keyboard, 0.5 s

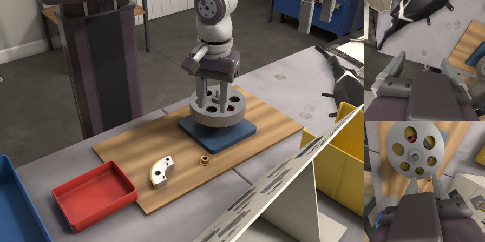R 61 472 689, 1 100 -1, 91 -1 -41, 40. L 346 404 961, 1 100 0, -73 1 -68, 94. Base. Camera 596, -1 60 80, 100 2 0

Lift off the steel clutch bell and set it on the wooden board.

R> d13 r1 w49
